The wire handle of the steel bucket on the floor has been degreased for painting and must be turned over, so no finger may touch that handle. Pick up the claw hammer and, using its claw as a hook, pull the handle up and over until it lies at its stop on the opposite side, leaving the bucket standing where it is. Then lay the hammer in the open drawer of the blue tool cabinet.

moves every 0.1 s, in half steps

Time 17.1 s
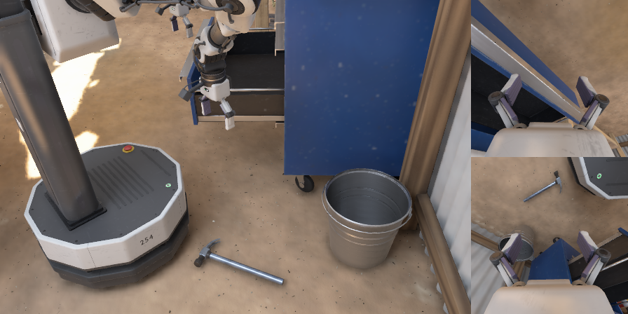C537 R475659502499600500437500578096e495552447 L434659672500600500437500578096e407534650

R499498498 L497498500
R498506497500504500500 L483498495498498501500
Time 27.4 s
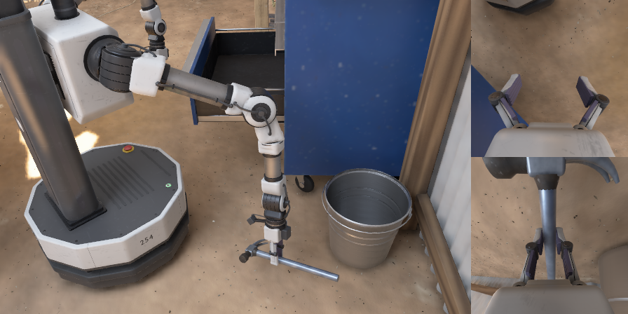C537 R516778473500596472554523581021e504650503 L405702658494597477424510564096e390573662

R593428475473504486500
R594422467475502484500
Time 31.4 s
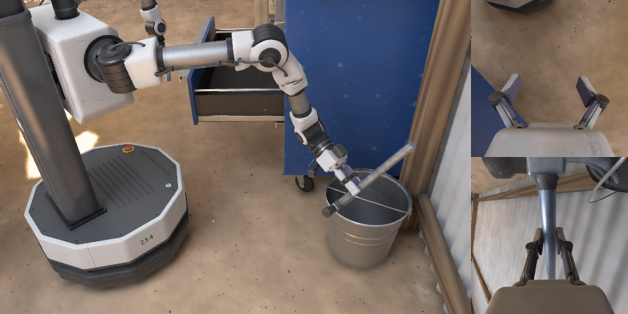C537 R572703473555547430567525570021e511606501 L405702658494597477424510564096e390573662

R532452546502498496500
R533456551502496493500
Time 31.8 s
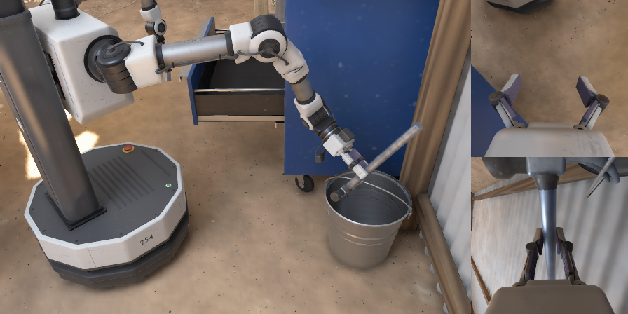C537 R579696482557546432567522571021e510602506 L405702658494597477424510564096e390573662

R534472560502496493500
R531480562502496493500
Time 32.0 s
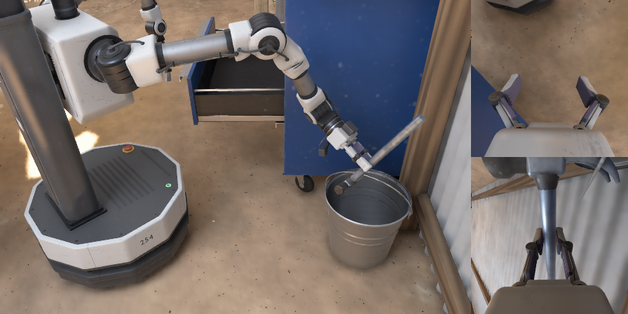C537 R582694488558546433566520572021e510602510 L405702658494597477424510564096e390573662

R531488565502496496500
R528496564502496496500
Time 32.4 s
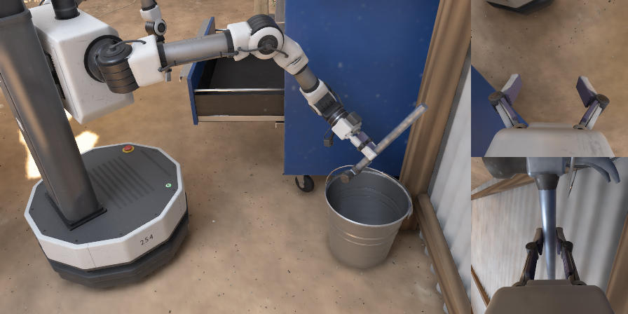C537 R589694500561546435565518574021e509607519 L405702658494597477424510564096e390573662

R523520561503494495500
R520528558503494495500
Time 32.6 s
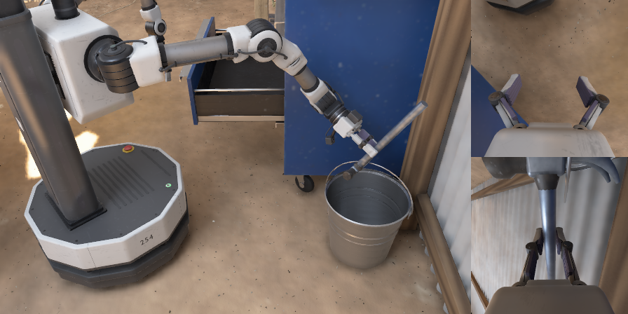C537 R591696506563546437564516575021e508611524 L405702658494597477424510564096e390573662

R515536552503494495500
R510542545502494496500
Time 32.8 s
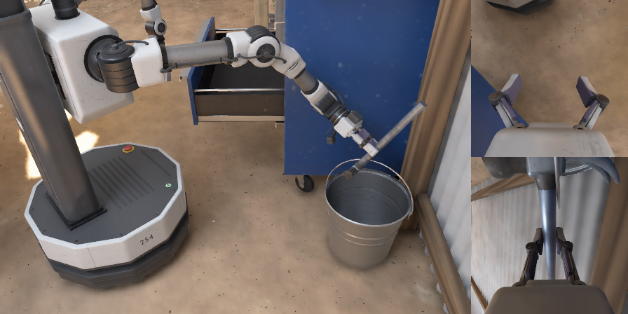C537 R593700511564546438563514576021e507618527 L405702658494597477424510564096e390573662

R506544536502494496500
R503544526502496496500
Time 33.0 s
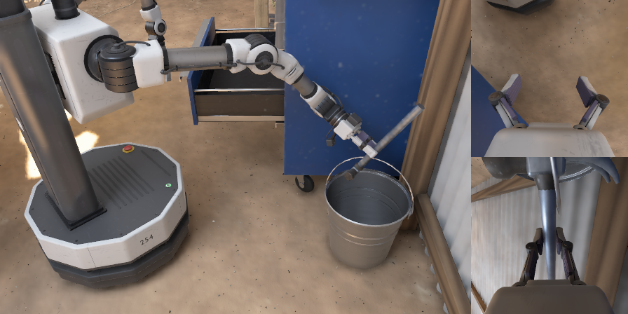C537 R594704514565546439562513577021e505624529 L405702658494597477424510564096e390573662

R499540518502496496500
R498538514502496496500
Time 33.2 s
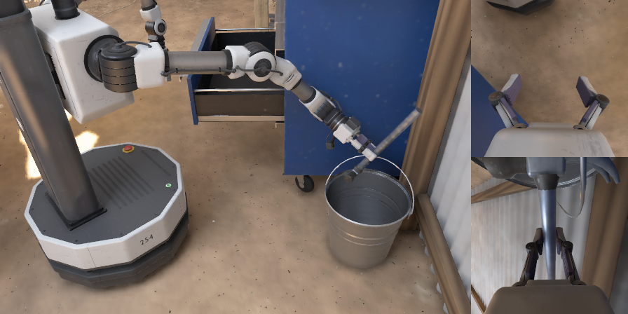C537 R595710517567545441562511578021e504630530 L405702658494597477424510564096e390573662

R495534509502496496500
R490528500
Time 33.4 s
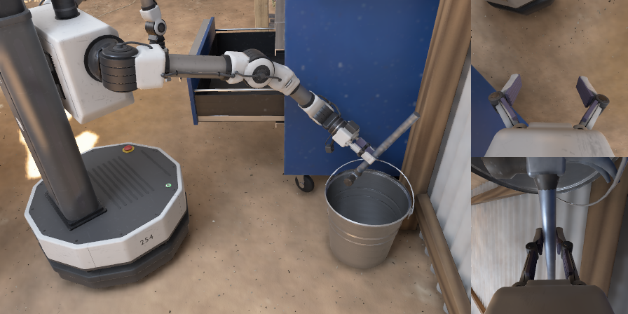C537 R595714518568545442561510579021e503635531 L405702658494597477424510564096e390573662

R484516487502498499500
R483508478502498499500
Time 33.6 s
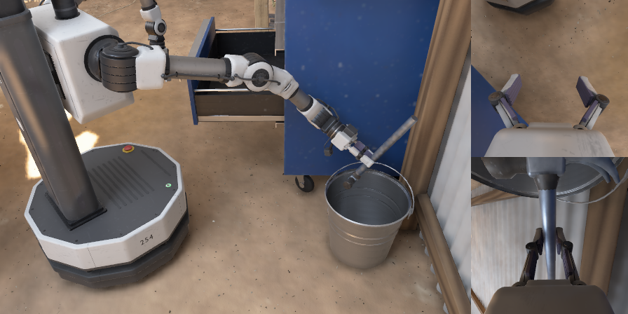C537 R594716517568545443560509579021e502637530 L405702658494597477424510564096e390573662

R484502477
R488500484
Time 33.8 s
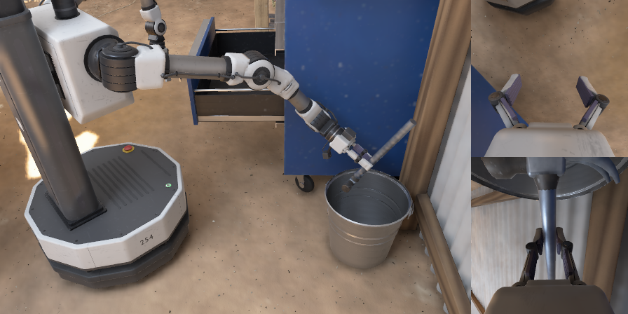C537 R593717515569545444560509580021e503635529 L405702658494597477424510564096e390573662

hold
R495494497
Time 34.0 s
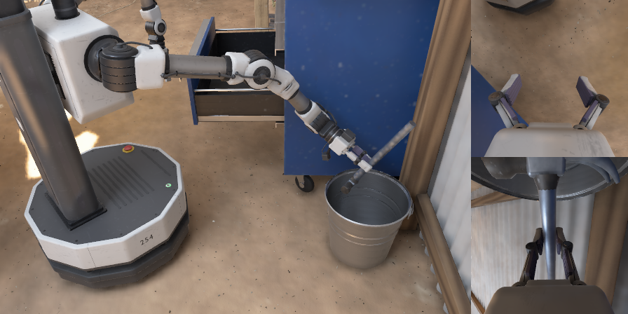C537 R592718514569545444560509580021e503634529 L405702658494597477424510564096e390573662

hold
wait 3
R497492500
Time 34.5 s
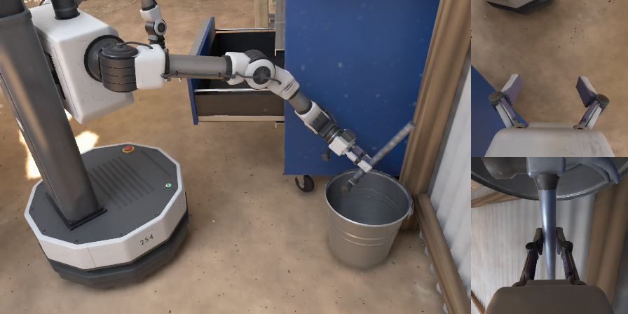C537 R592718514569545443560509580021e503634529 L405702658494597477424510564096e390573662

R496490498
hold
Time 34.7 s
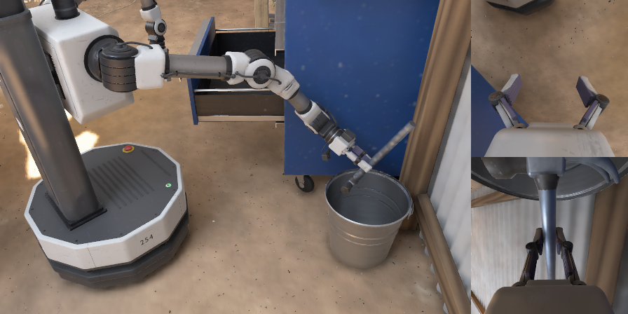C537 R592718513569545443560509580021e504634529 L405702658494597477424510564096e390573662

hold
hold
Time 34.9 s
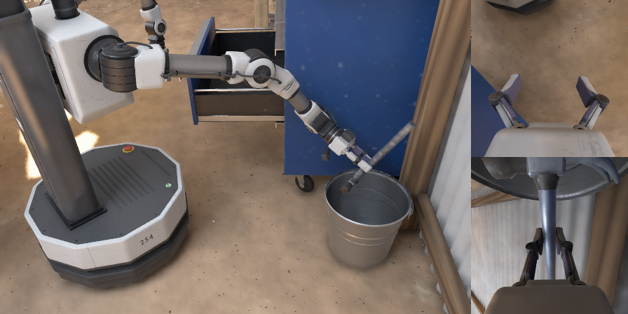C537 R592718513569545443560509580021e504634529 L405702658494597477424510564096e390573662

R494466502498500501500
R488440504496500508500
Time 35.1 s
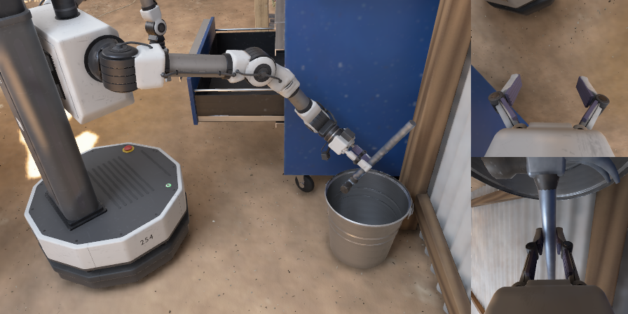C537 R591715514569546443559510580021e504632529 L405702658494597477424510564096e390573662

R465424510496498521500
R437434514498498532500
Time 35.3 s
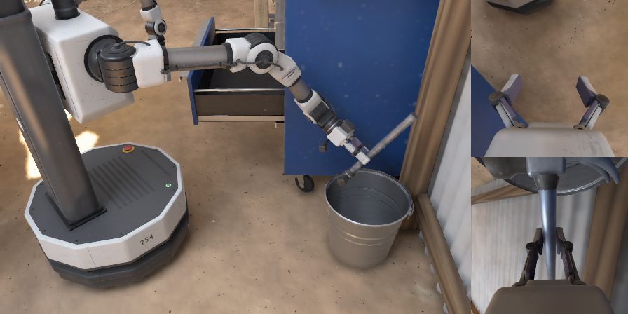C537 R588709515565551444558515580021e506622529 L405702658494597477424510564096e390573662

R417446520497496538500
R409452524498494540500
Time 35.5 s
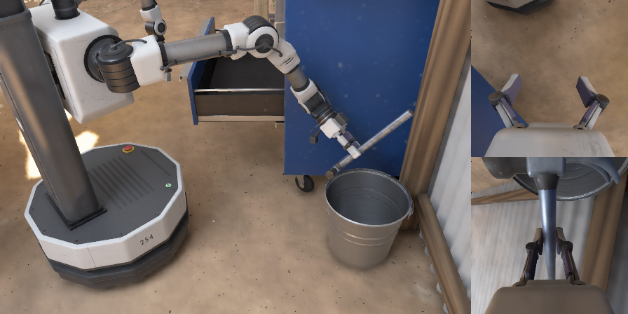C537 R580705517559559444554523581021e506610529 L405702658494597477424510564096e390573662

R406454529499492541500
R402448531502490542500
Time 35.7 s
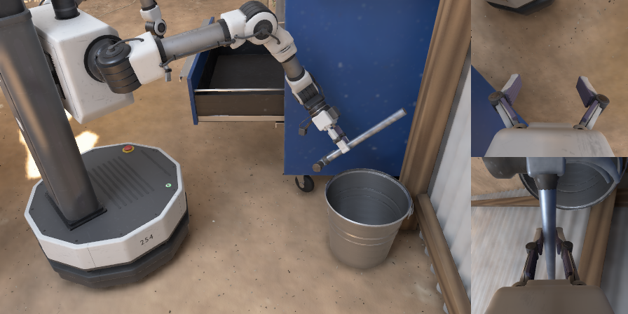C537 R573702519554565446549528583021e505600529 L405702658494597477424510564096e390573662

R399440534502488542500
R399432537505488539500
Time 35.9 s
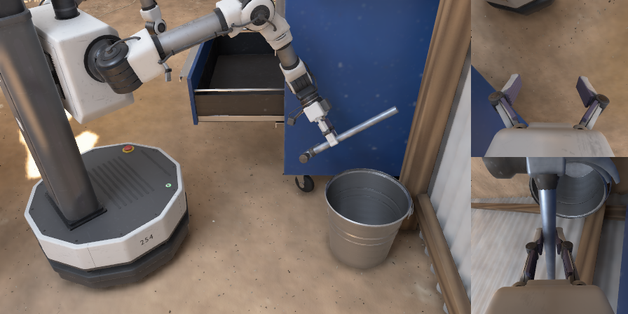C537 R562696523545574450539535585021e503590528 L405702658494597477424510564096e390573662

R399424537504488538500
R401420535506490536500
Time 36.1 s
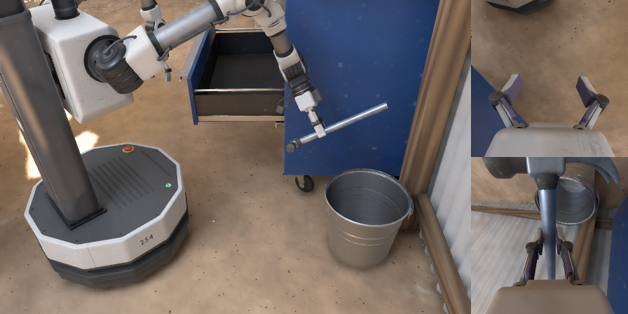C537 R552689527537580453531537588021e500580527 L405702658494597477424510564096e390573662

R404418533506488533500
R402416531506488533500
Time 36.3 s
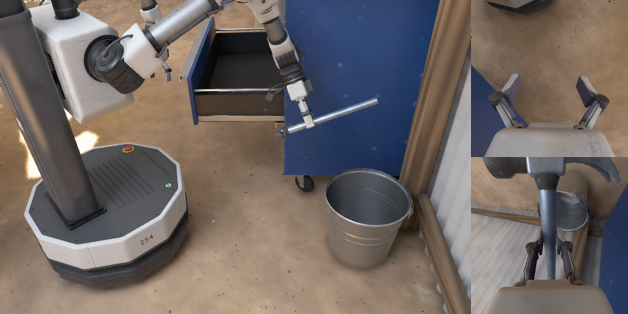C537 R546683529531584456525538589021e496571526 L405702658494597477424510564096e390573662

R400416528505490532500
R399418527505490532500
